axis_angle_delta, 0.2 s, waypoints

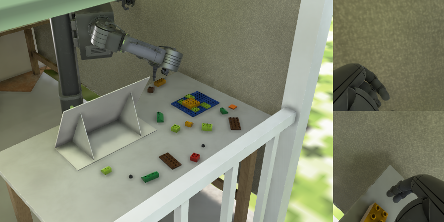R 373 56 49, 0 0 -100, 83 55 0, 78, tips 13 -6 104, 20 85 105, 5 85 105, -9 34 56, -18 33 50. L 300 560 272, 31 15 -94, -85 -39 -34, 9, tips 14 -24 91, 14 -55 92, 5 -37 62, -8 -34 56, -18 -33 50. Base. Camera -36 -1831 1077, 19 82 -55, 97 -23 0

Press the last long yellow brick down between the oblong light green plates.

right position: -0.1 0.0 -0.2; rotation: -0.11 -0.42 -0.90 0.1; gripper: 7.8; thumb: 0.0 0.0 0.0; index: 0.0 0.0 0.0; middle: 0.0 0.0 0.0; little: 0.0 0.0 0.0
left position: 0.0 -0.1 0.0; rotation: 0.83 -0.55 -0.10 0.1; gripper: 0.8; thumb: 0.0 0.0 0.0; index: 0.0 0.1 0.0; middle: 0.0 0.0 -0.1; ring: 0.0 0.0 -0.1; little: 0.0 0.0 0.0
base: 0.0 0.0 0.0
